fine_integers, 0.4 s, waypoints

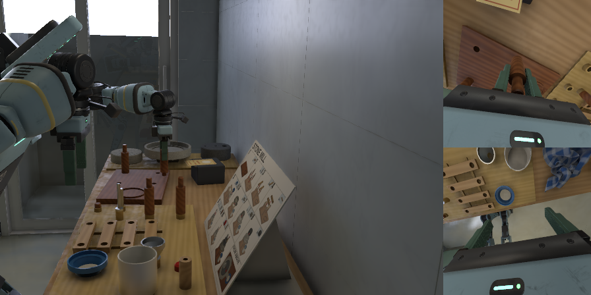R 372 -317 1078, -1 -1 -100, 1 -100 1, 110. L 550 354 925, 1 0 -100, 15 -99 0, 29. Base. Camera 560 -1230 1358, 13 96 -24, 99 -12 3
37156,-31742,107763,31349,124,-136,11000,55022,35401,92478,-31308,-2409,-114,2901,0,0,0

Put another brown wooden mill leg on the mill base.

37156,-31736,107777,31343,122,-135,11000,53077,44660,92039,-31177,-3404,14,0,-17,-20,1
